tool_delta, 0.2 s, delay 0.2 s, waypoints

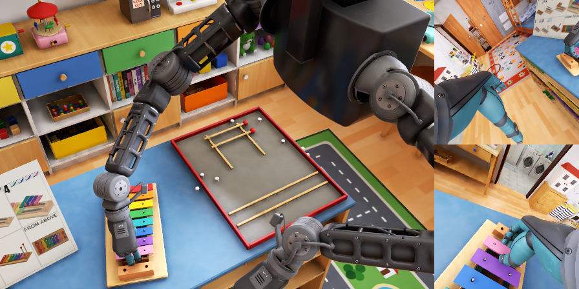R -227 1117 687, 3 99 17, 21 16 -96, 21, tips 15 28 125, 24 65 126, 6 64 125, -10 43 56. L 75 932 444, 0 100 0, 86 0 50, 96, tips 15 12 123, 21 -106 124, 4 -106 125, -13 -107 122. Camera 1171, 1 71 71, 100 -1 0

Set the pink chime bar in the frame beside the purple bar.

R500499497500500500504t500497500i500503500m500503500r500499500 L500500500
